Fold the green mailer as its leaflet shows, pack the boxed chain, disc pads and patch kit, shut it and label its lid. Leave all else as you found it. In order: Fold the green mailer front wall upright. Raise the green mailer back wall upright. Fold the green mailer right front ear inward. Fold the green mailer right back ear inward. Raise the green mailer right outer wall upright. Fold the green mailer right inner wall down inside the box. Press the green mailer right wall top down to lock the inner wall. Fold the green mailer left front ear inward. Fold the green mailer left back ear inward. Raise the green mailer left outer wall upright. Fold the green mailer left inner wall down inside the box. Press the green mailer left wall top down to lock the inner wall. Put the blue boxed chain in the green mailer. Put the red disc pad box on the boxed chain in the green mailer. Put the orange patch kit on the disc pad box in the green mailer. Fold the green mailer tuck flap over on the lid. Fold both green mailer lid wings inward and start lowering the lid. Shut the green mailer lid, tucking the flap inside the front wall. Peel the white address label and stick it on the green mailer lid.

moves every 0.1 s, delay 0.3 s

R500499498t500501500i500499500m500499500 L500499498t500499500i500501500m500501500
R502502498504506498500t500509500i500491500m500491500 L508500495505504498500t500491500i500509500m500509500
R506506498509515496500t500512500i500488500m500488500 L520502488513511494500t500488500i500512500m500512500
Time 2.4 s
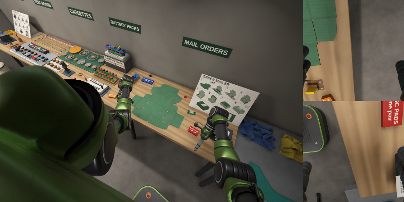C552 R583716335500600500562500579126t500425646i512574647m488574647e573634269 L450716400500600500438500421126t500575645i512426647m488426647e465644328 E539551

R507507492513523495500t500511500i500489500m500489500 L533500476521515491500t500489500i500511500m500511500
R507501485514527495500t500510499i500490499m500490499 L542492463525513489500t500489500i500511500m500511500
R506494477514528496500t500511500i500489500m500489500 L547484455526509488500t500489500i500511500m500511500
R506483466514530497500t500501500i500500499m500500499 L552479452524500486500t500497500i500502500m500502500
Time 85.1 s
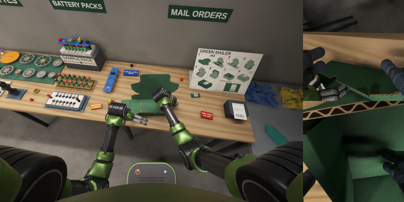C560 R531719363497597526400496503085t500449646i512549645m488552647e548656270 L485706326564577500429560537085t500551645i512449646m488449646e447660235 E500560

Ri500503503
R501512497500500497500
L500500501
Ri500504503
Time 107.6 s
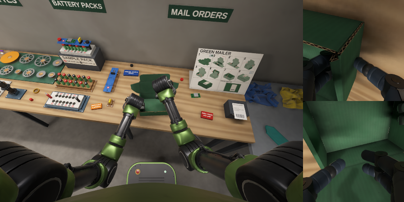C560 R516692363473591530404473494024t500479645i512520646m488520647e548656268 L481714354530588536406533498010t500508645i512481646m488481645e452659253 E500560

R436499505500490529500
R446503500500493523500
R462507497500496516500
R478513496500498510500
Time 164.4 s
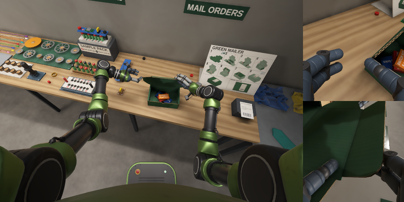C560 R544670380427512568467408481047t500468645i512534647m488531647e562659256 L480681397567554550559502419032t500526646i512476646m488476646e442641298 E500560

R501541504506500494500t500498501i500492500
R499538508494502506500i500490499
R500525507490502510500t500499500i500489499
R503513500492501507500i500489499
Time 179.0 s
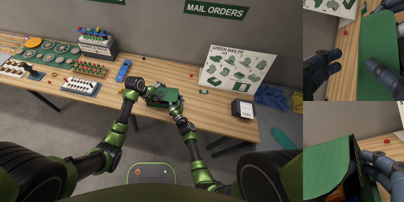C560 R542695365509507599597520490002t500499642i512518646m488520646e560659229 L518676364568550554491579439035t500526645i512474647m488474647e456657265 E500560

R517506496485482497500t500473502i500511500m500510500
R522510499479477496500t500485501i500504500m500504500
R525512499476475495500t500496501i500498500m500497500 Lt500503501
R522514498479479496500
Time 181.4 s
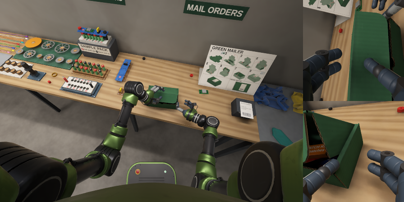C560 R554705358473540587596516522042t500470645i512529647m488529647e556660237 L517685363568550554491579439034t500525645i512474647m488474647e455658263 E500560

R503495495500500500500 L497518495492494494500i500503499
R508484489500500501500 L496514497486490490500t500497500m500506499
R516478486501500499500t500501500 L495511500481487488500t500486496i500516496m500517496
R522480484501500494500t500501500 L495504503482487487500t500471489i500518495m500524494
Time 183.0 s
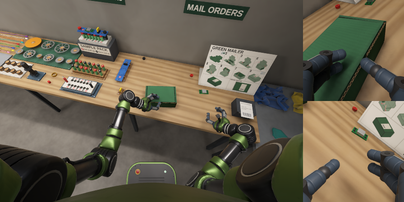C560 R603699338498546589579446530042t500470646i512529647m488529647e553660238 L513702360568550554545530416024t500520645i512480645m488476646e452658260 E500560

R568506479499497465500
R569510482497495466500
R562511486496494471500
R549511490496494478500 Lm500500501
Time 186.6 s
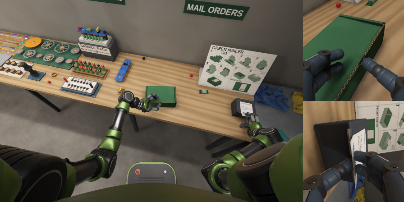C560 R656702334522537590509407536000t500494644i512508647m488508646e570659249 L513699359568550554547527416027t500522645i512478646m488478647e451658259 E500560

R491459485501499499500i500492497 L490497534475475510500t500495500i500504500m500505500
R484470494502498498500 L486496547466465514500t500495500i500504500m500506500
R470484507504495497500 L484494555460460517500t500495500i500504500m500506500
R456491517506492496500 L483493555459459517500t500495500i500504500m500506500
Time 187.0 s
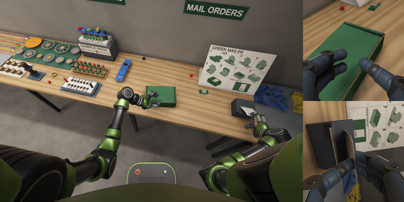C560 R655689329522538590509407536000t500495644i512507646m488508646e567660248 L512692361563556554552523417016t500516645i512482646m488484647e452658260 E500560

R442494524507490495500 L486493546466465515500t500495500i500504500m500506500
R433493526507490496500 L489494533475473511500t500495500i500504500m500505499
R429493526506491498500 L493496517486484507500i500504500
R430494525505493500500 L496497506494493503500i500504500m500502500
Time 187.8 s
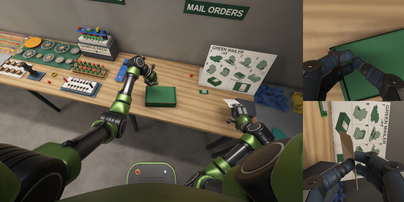C560 R622679339510527596498404527000t500495644i512507646m488507646e550659235 L503690387509597524593500464000t500506646i512491646m488495647e461642295 E500560

R431503527500502502500 Lt500479487i500514492m500517491
R431501527501502501500 Lt500483490i500512494m500514493
R431499526502501500500 Lt500491495i500507497m500509495
R431498526503501499500 Lt500498499i500501500m500503498
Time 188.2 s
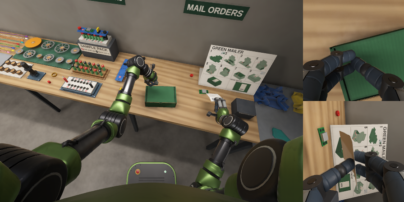C560 R597679349509526596501404526000t500494644i512507646m488507646e549658226 L503690387509597524593500464000t500503645i512495646m488496646e461642296 E500560

R431499526504500500500 Lt500502501i500498501m500501500
R430499526503498500500 Lm500501500
R431502526500497501500 Lm500501500
R431505527497496501500
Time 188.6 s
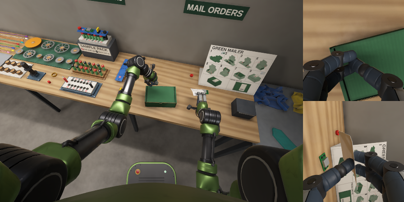C560 R573680359511525596502403525000t500494644i512507646m488507646e556658224 L503690387509597524593500464000t500502643i512496645m488497646e461642296 E500560

R430509527493495501500
R431510525490494501500
R442509520489495501500
R456507514490496501500
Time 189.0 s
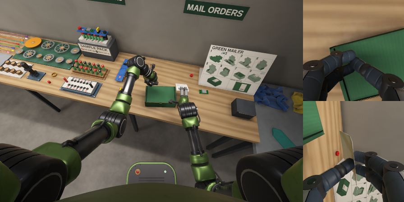C560 R548680368509524597502403524000t500494644i512507646m488507646e560660234 L503690387509597524593500464000t500504644i512494646m488496647e461642296 E500560

R475504507
R489501502
hold
hold
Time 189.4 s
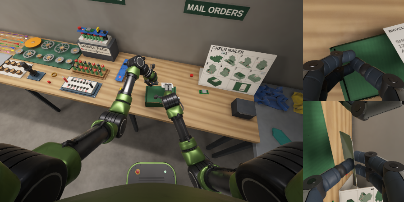C560 R526684376504535594501406535000t500494644i512507646m488507646e556660250 L503690387509597524593500464000t500504644i512494646m488496647e461642295 E500560

R501499499500499500500
hold
hold
R499508490 L512501500m500501499
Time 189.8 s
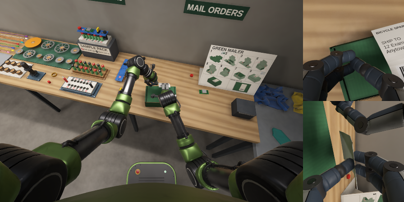C560 R523685377503537593501407537000t500494644i512507646m488507646e555660252 L503690387509597524593500464000t500504644i512494646m488496647e461642295 E500560

R499515481 L524502500
R499520477499500500500 L535503500
R500519479498500500500 L538503501500500500500
R500520484493500501500 L541503501
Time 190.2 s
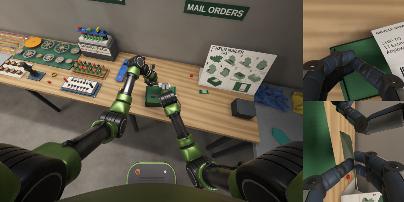C560 R523685376502537593500407537000t500494644i512507646m488507646e555660251 L504690387509597524593500464000t500504644i512494646m488496647e462642296 E500560

R500520489490500501500 L540503501
R500514494t500506498i500492496m500492496 L534506501
R499506497496500500500 L525510501
L513518499
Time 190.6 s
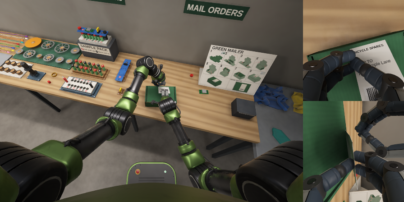C560 R523693369502540591501408540000t500494644i512507646m488507646e557660246 L517692388509597524593500464000t500503644i512494646m488496646e468638299 E500560

L503523499
L498522498t500500499
L498516499
L499508499
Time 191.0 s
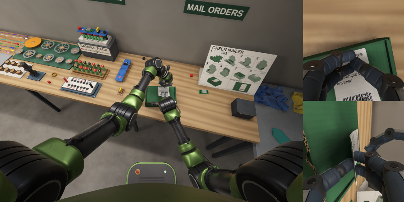C560 R523697367502547588501412547000t500494644i512507646m488507646e557660247 L527696389509597524593500464000t500503644i512494646m488496646e473634301 E500560

hold
R500500499 Lm500499501
hold
hold
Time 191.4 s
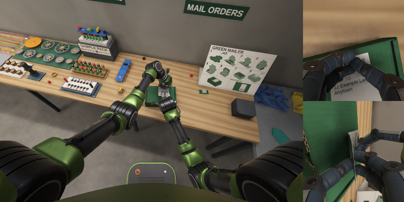C560 R523697368502547588501412547000t500493645i512507646m488507646e557660248 L527701389509597524593500464000t500504644i512494646m488497645e473633303 E500560

Lt500500501
Rt500505498i500494497m500495498 Lt500501500
Rt500502499i500498499m500498499
Rt500499500i500501500m500501500
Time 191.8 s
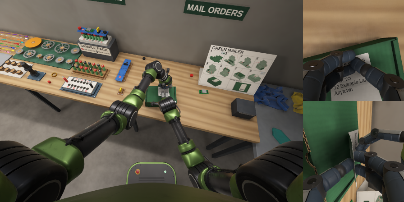C560 R523697368502547588501412547000t500494645i512507646m488507646e557660248 L527701389509597524593500464000t500504644i512494646m488497644e473633303 E500560

Rt500498500i500502500m500502500
Rt500496500i500503500m500503500
Rt500495500i500505500m500505500
Rt500486500i500511500m500511500
Rt500485501
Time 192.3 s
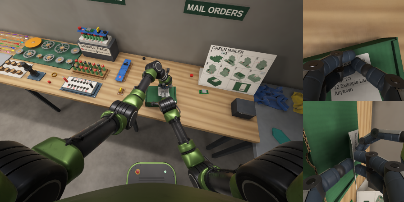C560 R523697368502547588501412547000t500492645i512508646m488508646e557660248 L527701389509597524593500464000t500505643i512494646m488497644e473633303 E500560

Rt500486501
Rt500491501i500504501m500504501
Rt500495500
Rt500498500i500501500
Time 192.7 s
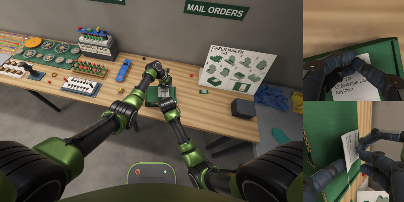C560 R523697368502547588501412547022t500478645i512518646m488518646e557660248 L527701389509597524593500464000t500505643i512494646m488497644e473633303 E500560

Rt500501500 Lm500498502
Rt500503500
R500498500t500504500
Rt500504500
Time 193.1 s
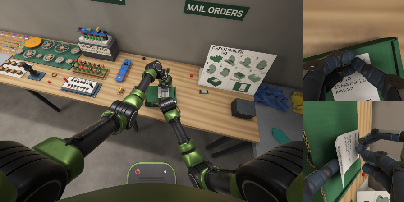C560 R523697368502547588501412547031t500472645i512520647m488520647e557660248 L527701389509597524593500464000t500505643i512494646m488497644e473633303 E500560

Rt500503500
R500499499t500503500
hold
Rt500502500
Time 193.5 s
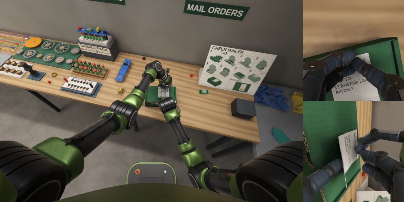C560 R523696368502547588501412547027t500476645i512520646m488520647e557660248 L527701389509597524593500464000t500505643i512494646m488497644e473633303 E500560

hold
hold
hold
R500499495
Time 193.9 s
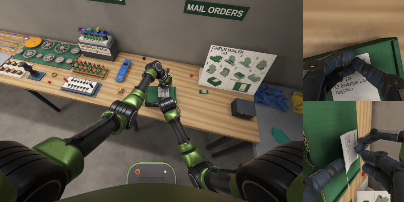C560 R523696368502547588501412547024t500479645i512520646m488520647e557660248 L527701389509597524593500464000t500505643i512494646m488497644e473633303 E500560

R500498490
R500497483t500499500
R499495477
R499494473
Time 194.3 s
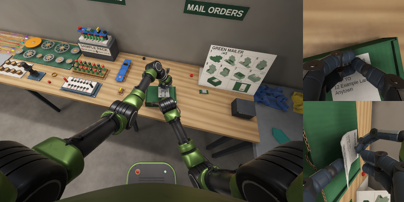C560 R523696367502547588501412547024t500479646i512520646m488520647e557660247 L527701389509597524593500464000t500505643i512494646m488497644e473633303 E500560

R499494473t500503499 Lt500494497i500504498m500500501
R499495480t500502499 Lt500482491i500513494m500509497
R499498491 Lt500473483i500521489m500517491
Lt500474483i500519489m500518490
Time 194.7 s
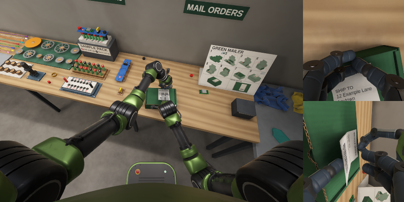C560 R523695360502547588501412547025t500477646i512520646m488520647e559660242 L527702389509597524593500464000t500506644i512494646m488500643e473633303 E500560

Lm500518490
L499503498
R502499498 Lt500481487i500515491m500515492
R511496494 Lt500486492i500510495m500510496
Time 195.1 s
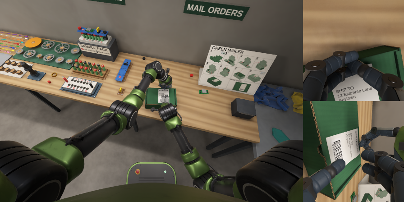C560 R523694357502547588501412547024t500479645i512520646m488520647e561660239 L527702389509597524593500464000t500499641i512499644m488501642e473633303 E500560

R523492490 L500502496t500492496i500505498m500505499
R538486484 L500502489500501500500t500498499i500501500m500500501
R549482480 L500502480t500504501i500496501m500496503
R555480477 L499502473t500505501i500495501m500494503
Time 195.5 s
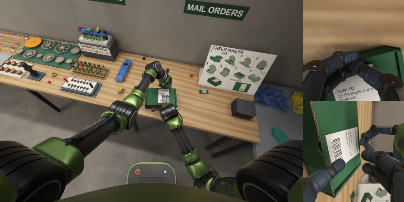C560 R525693356502547588501412547024t500479645i512520646m488520647e561660238 L527702389509597524593500464000t500499641i512498644m488502642e473633303 E500560

R555480477 L499502471t500504501i500496501
R547482480 L498503472
R537486484 L498503473t500504501i500498501m500494503
R521492491 L497503473
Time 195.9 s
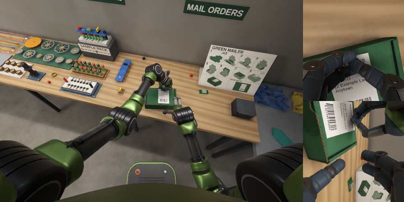C560 R542687349501547588501412547024t500479645i512520646m488520647e563659227 L527702383510597524593500463000t500502642i512495645m488500644e472638298 E500560

R509496496 L498503473
L498503472i500501500
R500499499 L498503472t500504501m500493503
L498503471
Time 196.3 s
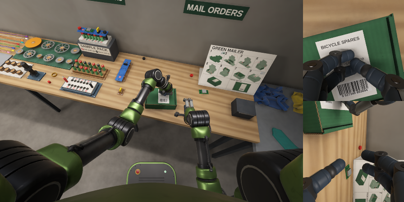C560 R555683344501547588501412547024t500479645i512520646m488520647e561657219 L527702375509597524593500463000t500504642i512493646m488500644e470644290 E500560

L498503473
L498503481t500504501m500492503
hold
Li500501500
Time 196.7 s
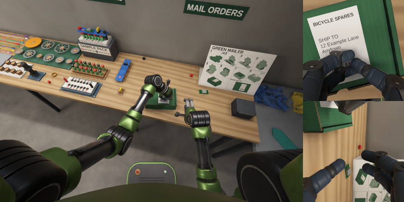C560 R555683344502547588501412547024t500479645i512520646m488520647e560657219 L526702365510597524593500463000t500505642i512493646m488500643e467649281 E500560

L499502497t500511503i500502501m500490505
Lt500510503m500490505
L499500498t500514502i500491500m500479505
L499489498t500516501i500482500m500469504
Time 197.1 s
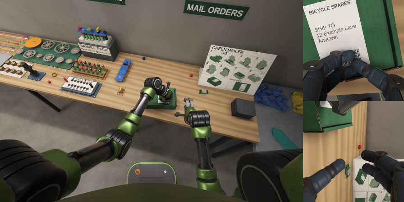C560 R555683344502547588501412547024t500479645i512520646m488520647e561657219 L526703362510597524593500463000t500506642i512494646m488500643e466651278 E500560

L498476499t500521500i500476500m500465503
L489473498502500499500t500516500i500479500m500467499
L475477495504500499500t500509500i500487500m500488499
L456482490507499498500m500499500
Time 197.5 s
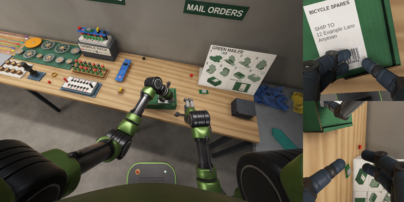C560 R555683344502547588501412547024t500479645i512520646m488520647e560657219 L526701362509597524593500463026t500524645i512484647m488479647e466651278 E500560

L442481488509498497500t500500501m500506501
L434480487511498497500m500505500
L432479487511498497500
L432479487511498497500t500499500
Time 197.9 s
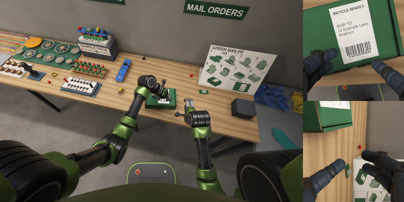C560 R555683344502547588501412547024t500479645i512520646m488520647e560657218 L516692360511595529593500464055t500536645i512468647m488462647e462654273 E500560

L434479488511497497500t500499500m500501500
L443482489510498497500
L456486491508498498500t500499500m500501500
L474491494t500499500m500501500
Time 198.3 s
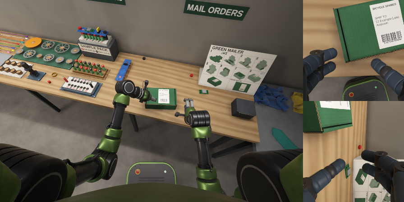C560 R555682344502547588501412547024t500479645i512520646m488520647e561657219 L493685356514589543594501466052t500536645i512467647m488465647e452659259 E500560

hold
L497499499
hold
hold
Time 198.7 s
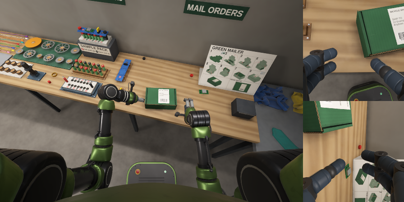C560 R555682345502547588501412547024t500479645i512520646m488520647e561657219 L478680353516585551595501468051t500535645i512467647m488466647e449660249 E500560

hold
hold
hold
hold
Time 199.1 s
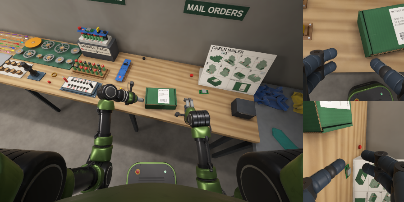C560 R555683344502547588501412547024t500479645i512520646m488520647e561657219 L478680353515585551595502469051t500535646i512467647m488467647e449660249 E500560

hold
hold
hold
hold
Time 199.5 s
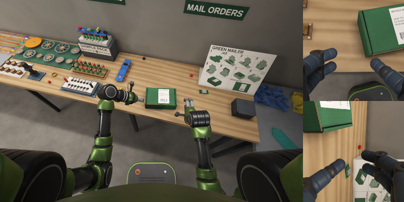C560 R555683344502547588501412547024t500479645i512520646m488520647e561657219 L478680353515585551595502469051t500535645i512467647m488467647e449660249 E500560

L500499499
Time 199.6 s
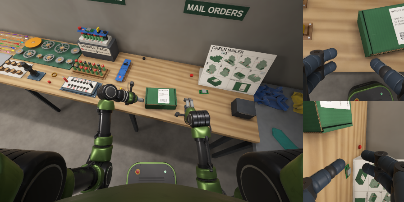C560 R555683344502547588501412547024t500479645i512520646m488520647e561657219 L478680353515585551595502469051t500535646i512467647m488467647e449660249 E500560

done
